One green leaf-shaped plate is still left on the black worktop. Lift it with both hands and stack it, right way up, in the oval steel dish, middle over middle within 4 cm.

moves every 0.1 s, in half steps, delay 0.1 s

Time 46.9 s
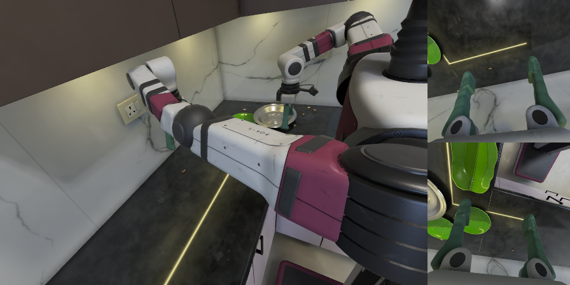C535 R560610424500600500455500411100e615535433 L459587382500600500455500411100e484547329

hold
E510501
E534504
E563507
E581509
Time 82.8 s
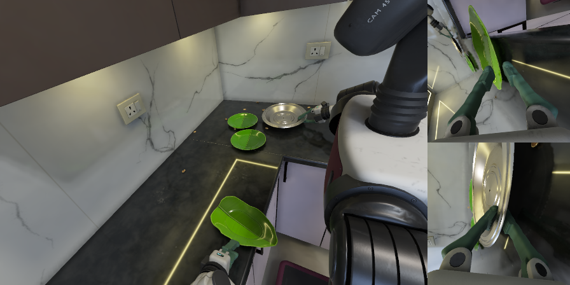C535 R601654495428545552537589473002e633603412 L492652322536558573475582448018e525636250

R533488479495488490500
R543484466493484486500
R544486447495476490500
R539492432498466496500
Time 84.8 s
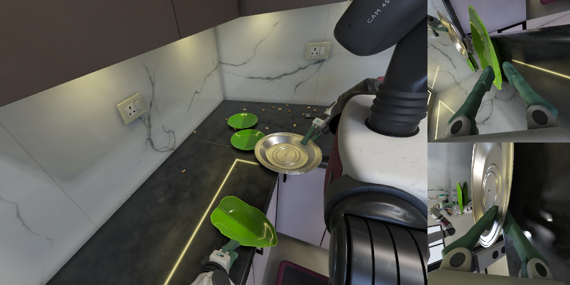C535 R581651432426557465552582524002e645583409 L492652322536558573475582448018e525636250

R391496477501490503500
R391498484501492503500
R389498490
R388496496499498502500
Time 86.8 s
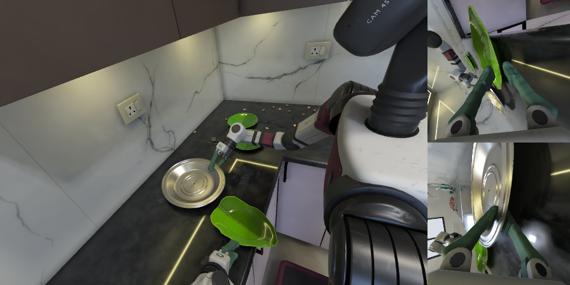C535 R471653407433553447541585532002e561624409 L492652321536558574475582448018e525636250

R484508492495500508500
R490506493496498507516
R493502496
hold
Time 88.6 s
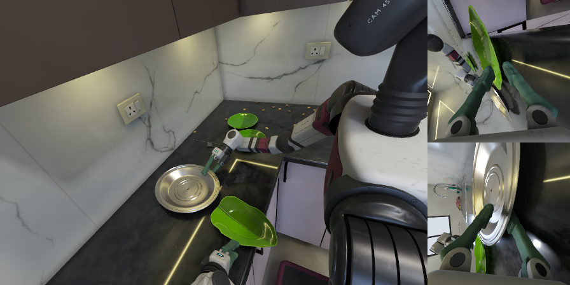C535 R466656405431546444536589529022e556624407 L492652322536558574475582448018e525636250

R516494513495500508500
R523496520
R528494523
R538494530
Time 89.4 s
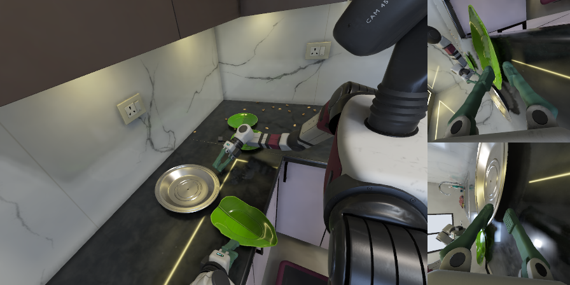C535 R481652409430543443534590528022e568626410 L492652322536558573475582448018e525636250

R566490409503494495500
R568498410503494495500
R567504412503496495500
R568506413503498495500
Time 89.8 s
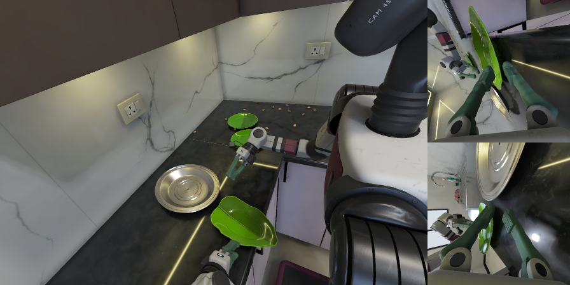C535 R495650390433548444536588532018e585633402 L492652321536557574475582448018e525636250

R569506412504498493500
R569504412504496493500
R566504417504496493500
R556506432504498493500
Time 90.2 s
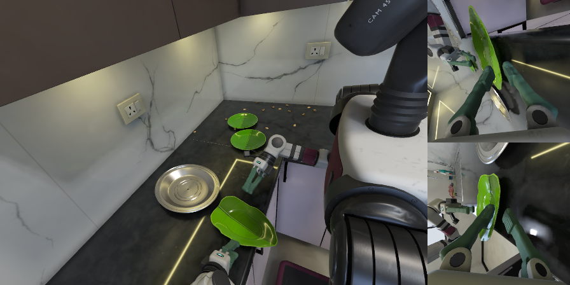C535 R511651371436554445540584536018e599637387 L492652321536558574475582448018e525636250

R544504447503498495500
R528504464501498496500
R517504478
R508502491
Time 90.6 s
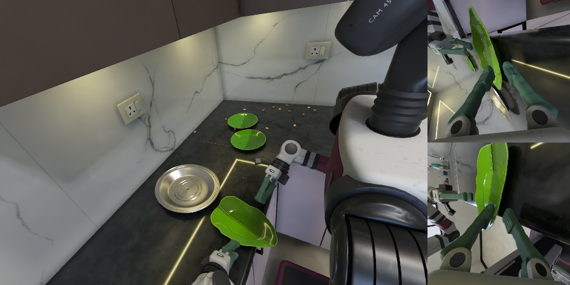C535 R519652360438557446543582538018e607638373 L492652321536557574475582448018e525636250

hold
R500500500
hold
hold
R490510489 L508510513
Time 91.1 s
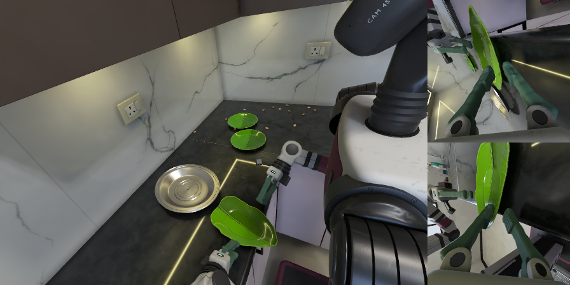C535 R520652360438557446543582538018e608638371 L492652322536558574475582448018e525636250

R481520478501500498500 L517520525
R473520473 L520520532500498500500
R470514473 L519514534
R475508479 L515508529
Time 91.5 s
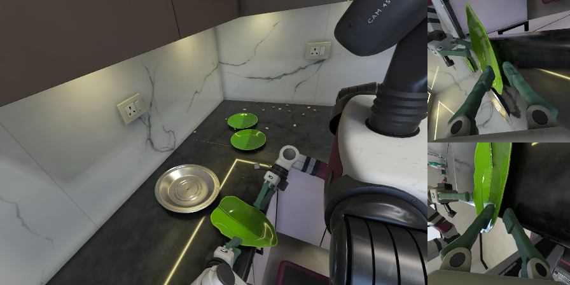C535 R516655356439558446543582538018e603639364 L495655326535557574476582448018e530639259

R485502486500498500482 L509502520500500500482
R493500493 L505500510
R497500498 L502500504
hold
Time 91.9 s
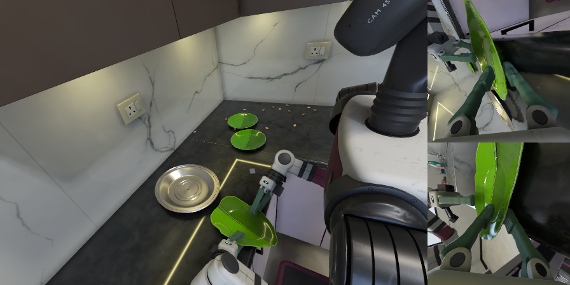C535 R512657352439558445543582538018e599639359 L497656331535557574476582448018e534641267

hold
hold
hold
hold
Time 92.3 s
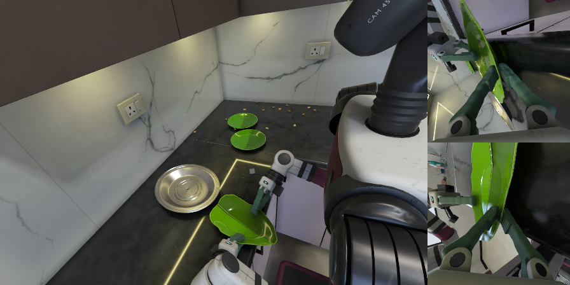C535 R512657352439558445543582538002e598639359 L497656331535557574476582448002e534641268

hold
R500486500 L500486500499502502500
R498472503501502498500 L498472503498502503500
R484460513502500497500 L487460513498500503500
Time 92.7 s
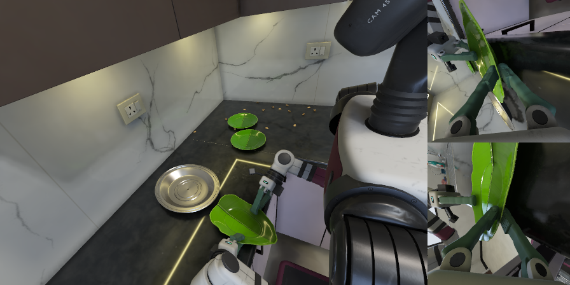C535 R512655352439557445543582538001e598640359 L497655331535558574476582448001e533641268

R468456527502498497500 L471456526498498503500
R447470544503496495500 L451472542495498504500
R433490559503496495500 L438492555495496504500
R428500563503494495500 L432500561496494502500
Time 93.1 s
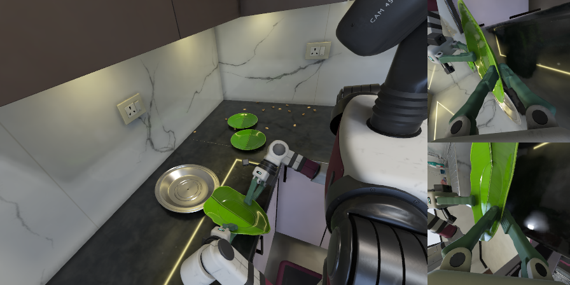C535 R506648358441560446544580541001e589641372 L491647336533560573475580445001e525640273

R428500563505496496500 L433500559495494504500
R429498561505496496500 L434498557495496504500
R430500560504496498500 L434498557495494504500
R429500561506496499500 L433500559495494504500
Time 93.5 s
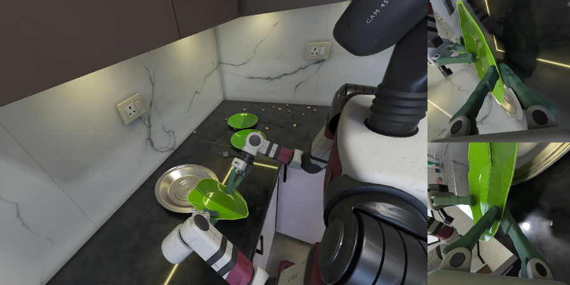C535 R490647372446563444545578544001e573637391 L476647349530563572477578442001e513636286

R428500563507496497500 L432500561495494504500
R429500561507498497500 L433500559494494506500
R430500560507498497500 L433500559494494506500
R431502558507496497500 L437502557495494504500
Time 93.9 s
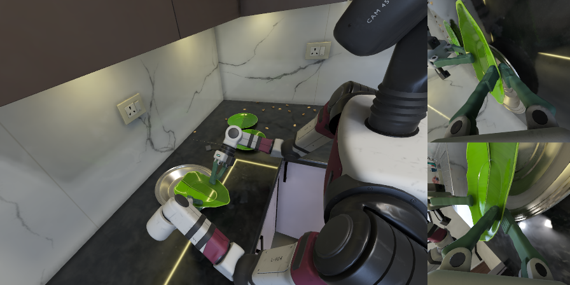C535 R474647385450565444544576548001e557628402 L462647362526566571478575438002e501628296

R435504553505496496500 L440506552497494505500
R448508543 L451510542
R462510530503500499500 L464510529498498503500
R475510520 L478508519
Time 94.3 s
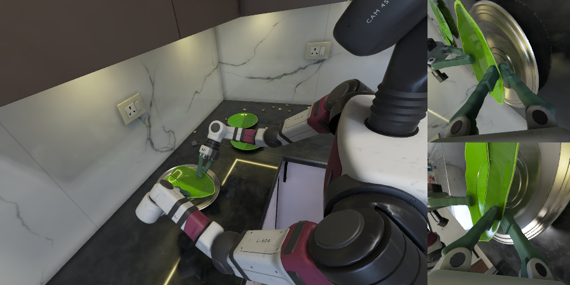C535 R461648397453568443544574551001e542614408 L449648374523568570480574435002e490617304

R485506512 L487506513501498503500
R494504506
L499502502
hold
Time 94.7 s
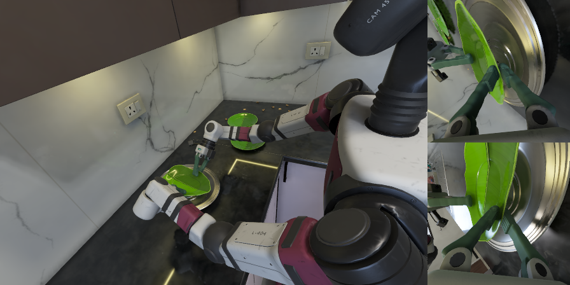C535 R457650400453568443543574552001e537609408 L445650377522568570480573435002e487612307

hold
R498512499501500498500 L501512498498498503500
R499522497 L502522497
R499522497 L503524499
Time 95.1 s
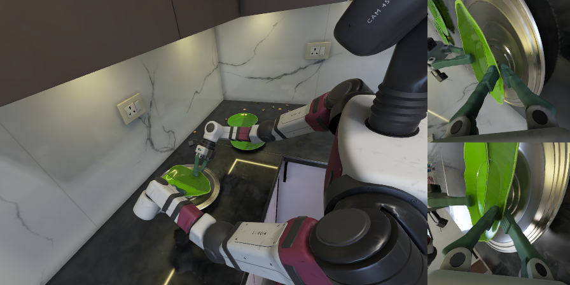C535 R457651400453568443543573552001e537609408 L445651377521568570480573435002e488612307

R500520500 L503522499
R500512500 L502514501
R498506499503502499510 L502508501499500502510
R498504499501502498507 L500504500499500502507
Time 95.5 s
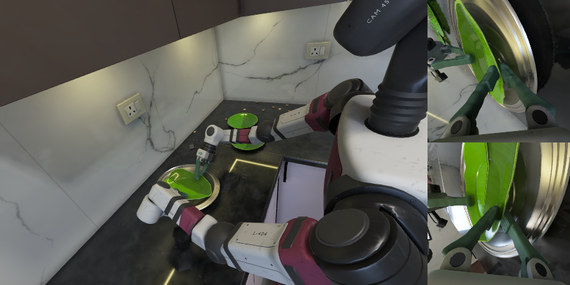C535 R457655400454568443543573553001e536608407 L445655376521568570480573435002e488613307

L500504500
hold
hold
hold
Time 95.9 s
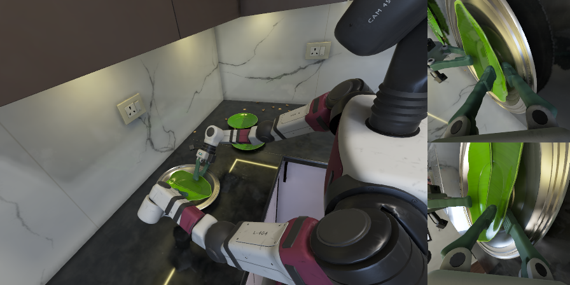C535 R457656400454568444544573553013e536608407 L446656377520569570480573434013e488613307

hold
hold
R508492510 L498494489
R517480521 L494484477
R527462532 L491468463
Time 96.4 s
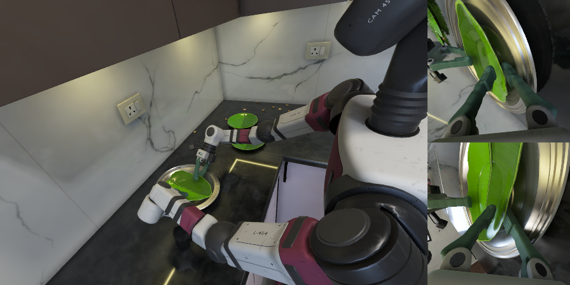C535 R457655401454569444544573553013e537609408 L445655376520569569480572434013e488613307

R535452537499500502500 L487454454
R542460539492504509500 L484450444
R542478534483508515511 L483454439500500500540
R541496529481512519500 L482460436501500498540
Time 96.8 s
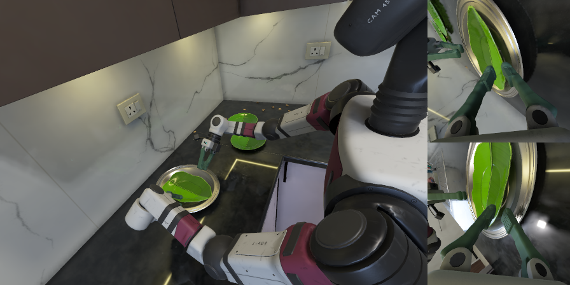C535 R464647409451566443543575551013e545611414 L442647366520569570480572434013e486616299

R540512523481514519500 L481464433501500498540
R534524517482512517500 L482466436500502500540
R525528509486510515500 L483470441500502500538
R515526503491508511500 L484476454
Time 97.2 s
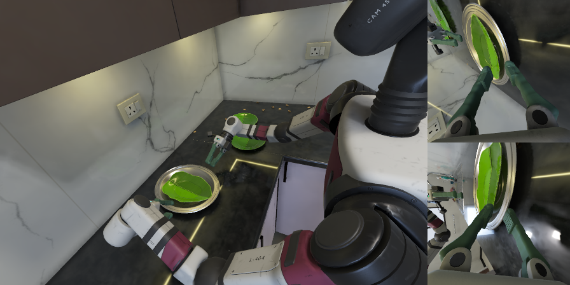C535 R473648414438551440536586536024e557618415 L438638351520569570480572434030e482616287

R508520498494506506500 L489484469
L495492485
L499498494
R500500500
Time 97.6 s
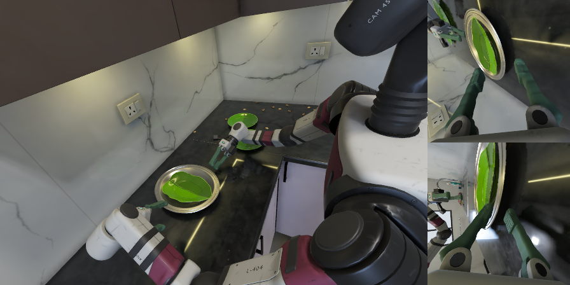C535 R475652414433544441533590530024e560621413 L436635344520569570480572434059e480614281

hold
hold
R481502481
R465506463497500501500
R463508462
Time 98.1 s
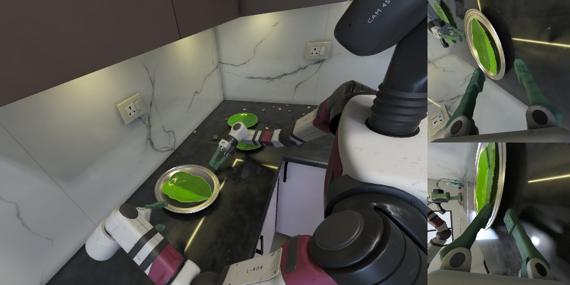C535 R474653413433544441533590530024e559621412 L436635344520569570480572434059e480614281

R469508470
R477508480
R484506485 L502500501
R489502491
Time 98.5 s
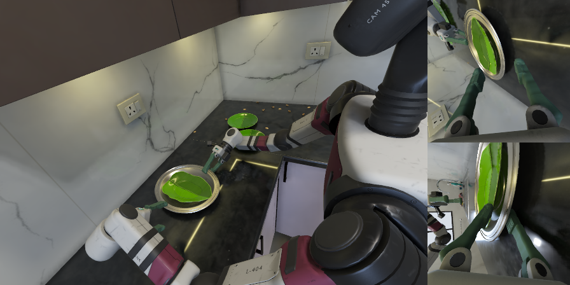C535 R467655406433544440533590529024e554622408 L436635344520569570480572434059e480614281

R492502495500500500476
R493502496
hold
hold
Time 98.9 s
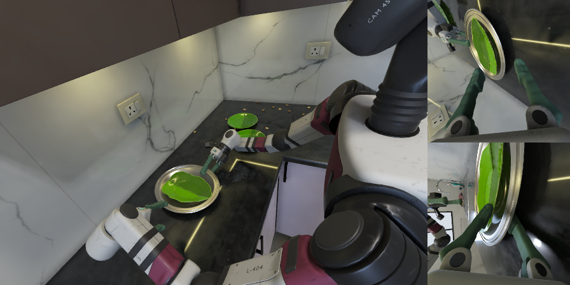C535 R465655404433544440533590529024e552621407 L436635344520569570480572434059e480614281

hold
hold
hold
hold
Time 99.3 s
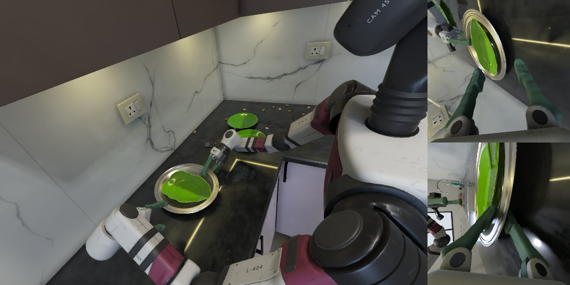C535 R464655404433544440533590529004e552621407 L436635344520569570480572434059e480614281

hold
hold
R501496498
R503494499
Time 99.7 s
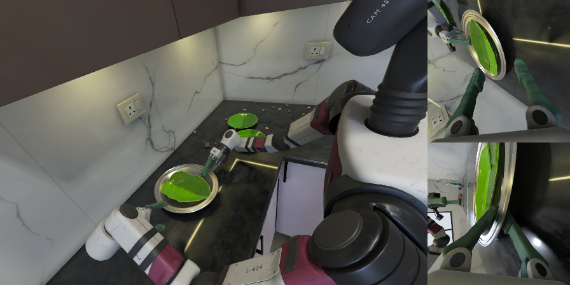C535 R464656404433544440533590529002e552621407 L436635344520569570480572434059e480614281

R511492502503500499500
R523488505505500496500
R539482509508502491500
R555476514511502490500
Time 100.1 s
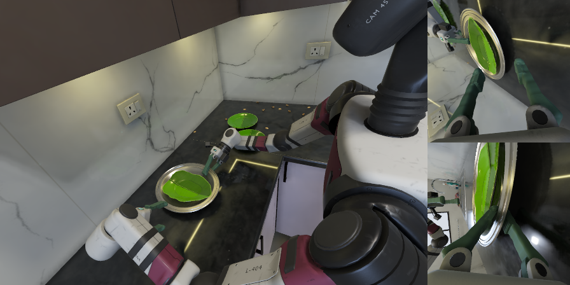C535 R466655405434548442536588532002e554622408 L436635344520569570480572434059e480614281

R576480519508502491500
R595486523503504495500
R602492526501504498500
R602496526499504502500
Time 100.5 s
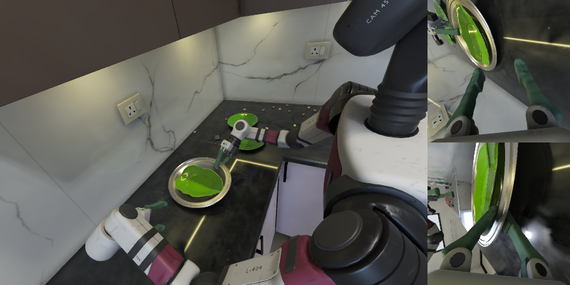C535 R482651409437557448544582537002e571625412 L436635344520569570480573434059e480614281

R603498524499506502500
R602498523499506502500
R603498522498506503500
R603498522498506503500
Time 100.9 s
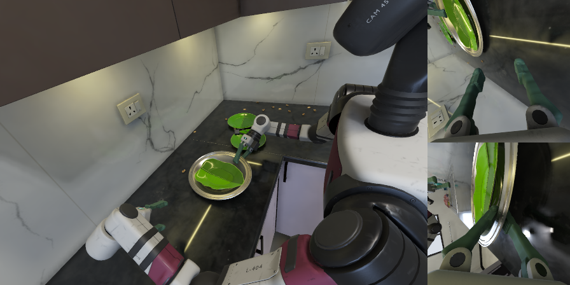C535 R505651415435558451546581535002e594624415 L436635344520569570480572434059e480614281

R603498522499506502500
R601498520499506502500
R602498519499508502500
R603498517499508502500
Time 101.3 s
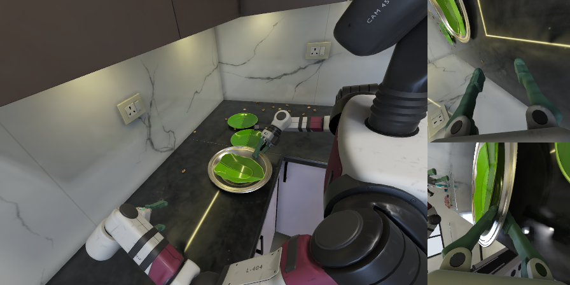C535 R528651420432558454547582533002e617614416 L436635344520569570480572434059e480614281

R603500517499508502500
R602500516499510502500
R603500517499510502500
R603500517499510502500
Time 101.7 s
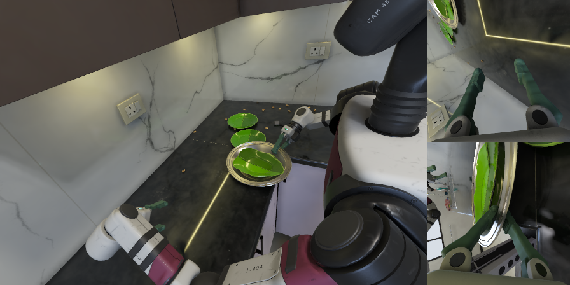C535 R550651423429558459550582529002e635598413 L436635344520569570480573434059e480614281

R601500520499512502500
R602500523499514502500
R602500526499516502500
R601498528501518503500
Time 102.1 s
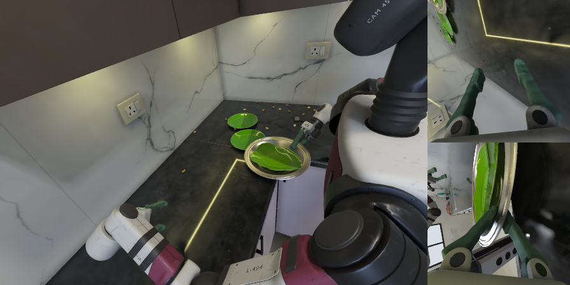C535 R573651428426557465552582524002e645584409 L436635344520569570480572434059e480614281

R599498535502522501500
R596500546500524500500
R590500556499526502500
R582500565501530503500
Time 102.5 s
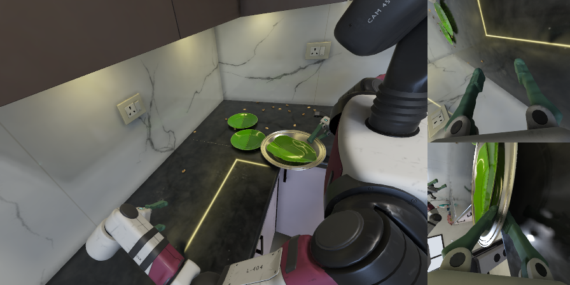C535 R594651436422558478556582516002e649578405 L436635344520569570480572434059e480614281

R566500574501532503500
R550500578501532503500
R533500567501526503500
R519498548501520503500
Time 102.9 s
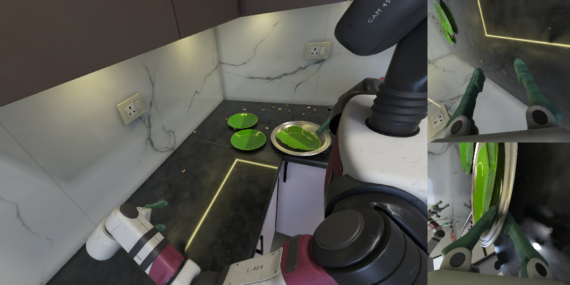C535 R609651452418558496558582503002e648585404 L436635344520569570480572434059e480614281

R507498526
hold
hold
hold
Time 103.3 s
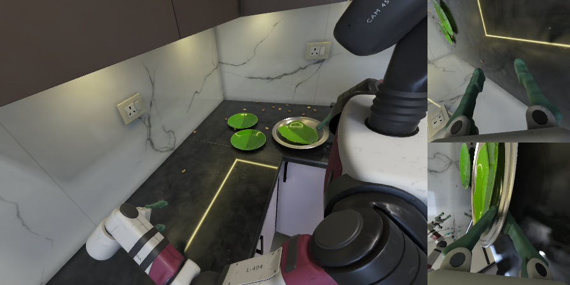C535 R612651458418558503557582498002e646588405 L436635344520569570480572434059e480614281

hold
hold
R499496497
hold
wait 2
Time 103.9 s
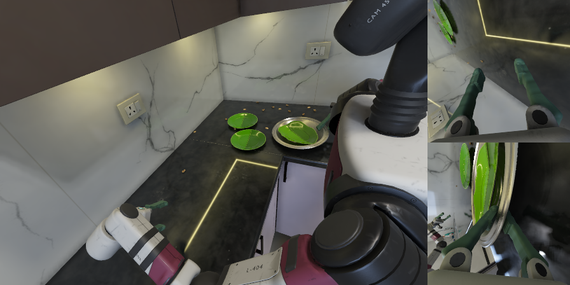C535 R612651458418558503558582498002e646588405 L436635344520569570480572434059e480614281

R502498518499508504500
R509498542499516504500
R510500561501526503500
R507500574502532501500
